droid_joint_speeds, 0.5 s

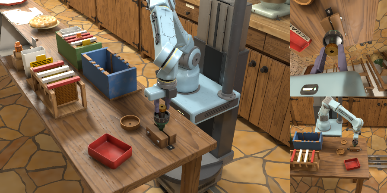R joints -15 32 42 88 -46 81 -46, 452 354 966, 0 -1 -100, -99 11 0, 30. Torso joints 408. Base. Camera 1089 1165 1657, -47 -70 -53, -83 56 0

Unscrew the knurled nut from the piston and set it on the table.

[0.27, 0.11, 0.40, 0.03, -0.28, 0.10, -1.84, 1.00, 0.000, 0.000, 0.000, 0.000]
